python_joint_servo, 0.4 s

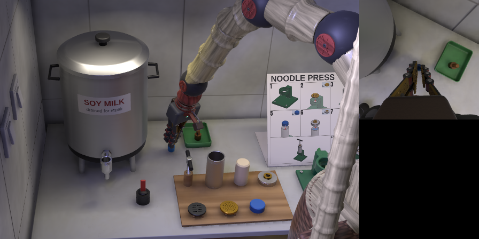R joints -16 56 26 68 1 11 -1, 754 209 57, 31 9 -95, 28 -96 0, 10. Torso joints 411. Camera -655 765 1199, 76 -31 -57, -35 -93 4
arm.servo_j([-0.279, 0.969, 0.452, 1.191, 0.014, 0.195, -0.012])
arm.gripper.move(0.010)
torso.move(0.411)

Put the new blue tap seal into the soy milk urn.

arm.servo_j([-0.303, 0.794, 0.474, 1.324, 0.013, 0.211, -0.014])
arm.gripper.move(0.000)
